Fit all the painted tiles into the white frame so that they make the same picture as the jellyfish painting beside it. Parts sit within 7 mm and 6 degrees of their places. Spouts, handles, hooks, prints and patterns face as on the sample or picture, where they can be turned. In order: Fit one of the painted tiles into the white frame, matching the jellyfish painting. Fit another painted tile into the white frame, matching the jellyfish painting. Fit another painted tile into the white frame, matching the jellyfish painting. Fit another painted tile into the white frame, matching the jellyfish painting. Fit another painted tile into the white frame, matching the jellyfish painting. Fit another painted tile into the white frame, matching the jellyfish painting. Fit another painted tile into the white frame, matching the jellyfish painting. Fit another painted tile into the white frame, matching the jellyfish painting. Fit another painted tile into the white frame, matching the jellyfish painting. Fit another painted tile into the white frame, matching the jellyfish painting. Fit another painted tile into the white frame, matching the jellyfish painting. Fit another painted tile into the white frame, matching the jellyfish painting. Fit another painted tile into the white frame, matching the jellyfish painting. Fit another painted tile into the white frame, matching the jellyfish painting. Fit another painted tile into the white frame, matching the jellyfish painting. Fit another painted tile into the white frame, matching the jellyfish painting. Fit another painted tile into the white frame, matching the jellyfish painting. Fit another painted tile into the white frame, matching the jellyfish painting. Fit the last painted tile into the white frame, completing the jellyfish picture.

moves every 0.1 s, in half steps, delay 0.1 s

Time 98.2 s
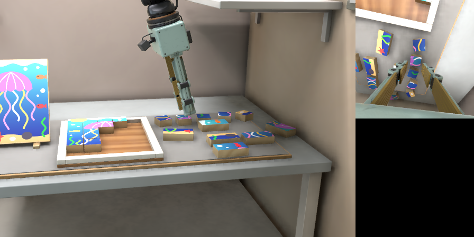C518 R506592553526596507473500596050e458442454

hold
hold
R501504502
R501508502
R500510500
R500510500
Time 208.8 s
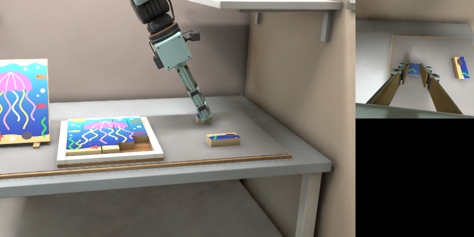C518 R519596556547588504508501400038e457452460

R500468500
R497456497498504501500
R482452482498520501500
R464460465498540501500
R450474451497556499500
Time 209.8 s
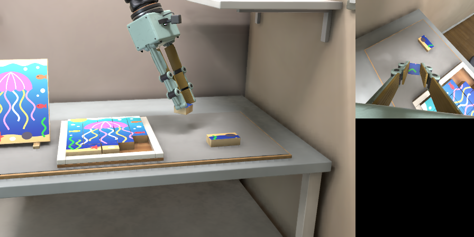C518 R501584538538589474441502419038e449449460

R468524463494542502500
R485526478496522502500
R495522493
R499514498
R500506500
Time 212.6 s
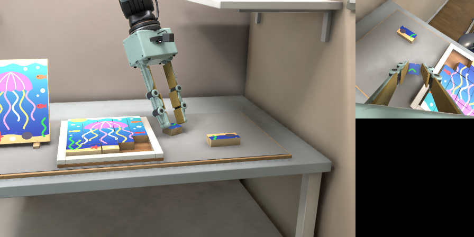C518 R496595533531589467426500433046e450457463

R506480493528502525500
R504486494528502527500
R503498497519502520500
R501504497508500510500
hold
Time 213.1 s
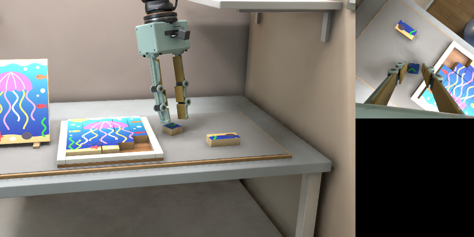C518 R497592531515598484426500433051e459440453

hold
hold
hold
hold
R501504502
R501510502
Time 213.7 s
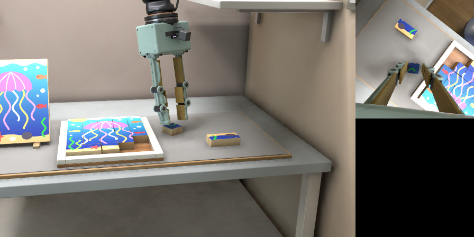C518 R497592531514598485426500433051e459439453

R501514502
R500512500
R500510500
R500510500
R500508500
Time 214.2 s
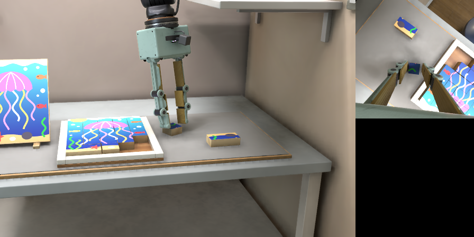C518 R497595532514598484426500433051e460441454

hold
hold
R500500500500500500481
hold
hold
hold
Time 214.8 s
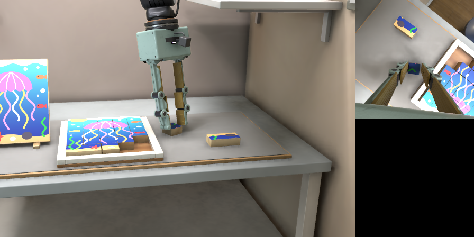C518 R497596532514598484426500433041e460442454

hold
hold
hold
R500500500500500500490
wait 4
R500494500
R500484500
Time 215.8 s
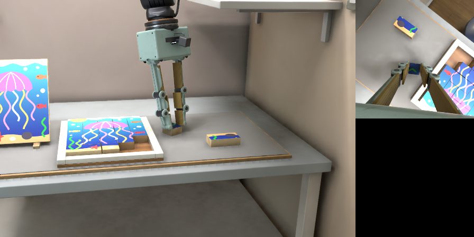C518 R497596532514598484426500433038e460442454

R500464500500502500500
R497448497500508500500
R490444487500530500500
R483456474498554501500
R480470467499566503500
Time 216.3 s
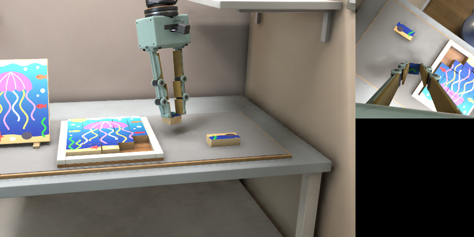C518 R496586531513598484420501440038e459436451

R477480466499570503500
R477486464497572503500
R477488464496572502500
R479490463499572503500
R477492464499574503500
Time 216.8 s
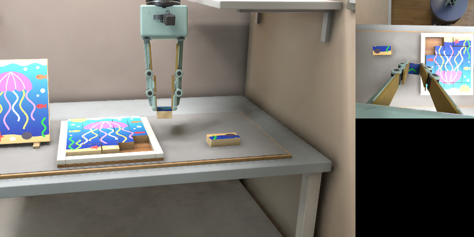C518 R491581522501598480400501497038e461430446

R476496462499574503500
R476496462499572503500
R478498462499570503500
R478500462499572503500
R476502462499572503500
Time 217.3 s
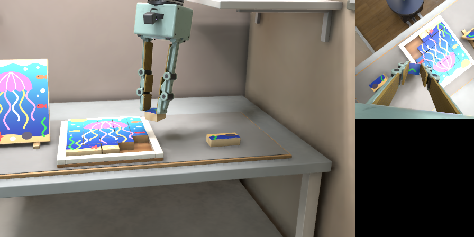C518 R485580512489598484419500559038e464422440

R476506462499572503500
R476514462499568503500
R477522464501564502500
R484526476500544500500
R493524488498520501500
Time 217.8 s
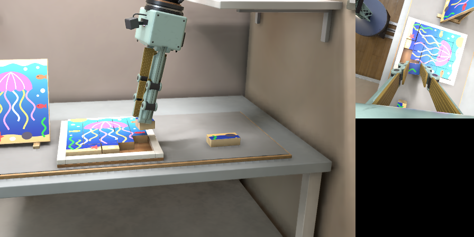C518 R478583503480598494469500595038e466414432

R499522498498504501500
R500514500
R500502500500500500500
R500500500
hold
